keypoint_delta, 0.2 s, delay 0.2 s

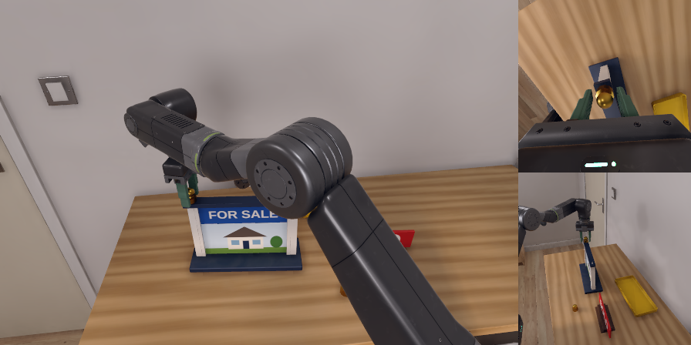R -184 464 623, 0 100 0, 21 0 98, 41. Camera 682, -2 54 84, 100 3 0

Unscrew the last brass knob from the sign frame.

R499499500511500539492500461
